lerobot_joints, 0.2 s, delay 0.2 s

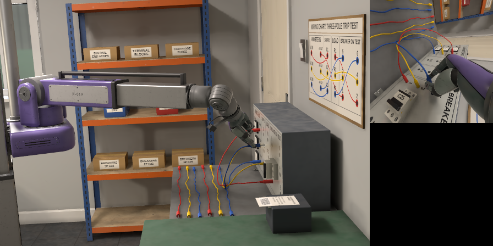R joints 45 88 245 44 -78 -142, 698 -460 996, 58 -29 -76, 25 95 -17, 0, tips 16 37 122, 16 61 122, 7 33 73, -8 29 66, -17 30 59. Torso joints 697. Base. Camera -71 -1974 1391, 32 93 -18, 94 -34 -5
{"j1.pos": 44.7, "j2.pos": 88.5, "j3.pos": 245.0, "j4.pos": 43.8, "j5.pos": -77.7, "j6.pos": -142.2, "grip.pos": 0, "thumb_x.pos": 15.9, "thumb_y.pos": 37.1, "thumb_z.pos": 122.1, "index_x.pos": 16.3, "index_y.pos": 60.7, "index_z.pos": 122.0, "middle_x.pos": 6.6, "middle_y.pos": 32.9, "middle_z.pos": 73.0, "ring_x.pos": -8.0, "ring_y.pos": 29.0, "ring_z.pos": 65.9, "little_x.pos": -17.3, "little_y.pos": 30.4, "little_z.pos": 58.8, "t1.pos": 696.7, "forward.pos": 0.0, "left.pos": 0.0, "turn_left.pos": 0.0}

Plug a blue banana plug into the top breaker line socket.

{"j1.pos": 43.9, "j2.pos": 88.4, "j3.pos": 267.9, "j4.pos": 43.5, "j5.pos": -77.1, "j6.pos": -140.6, "grip.pos": 0, "thumb_x.pos": 17.0, "thumb_y.pos": 44.7, "thumb_z.pos": 119.6, "index_x.pos": 17.0, "index_y.pos": 55.3, "index_z.pos": 120.9, "middle_x.pos": 6.6, "middle_y.pos": 32.9, "middle_z.pos": 72.8, "ring_x.pos": -8.6, "ring_y.pos": 29.0, "ring_z.pos": 64.9, "little_x.pos": -16.2, "little_y.pos": 30.6, "little_z.pos": 60.0, "t1.pos": 696.7, "forward.pos": 0.0, "left.pos": 0.0, "turn_left.pos": 0.0}
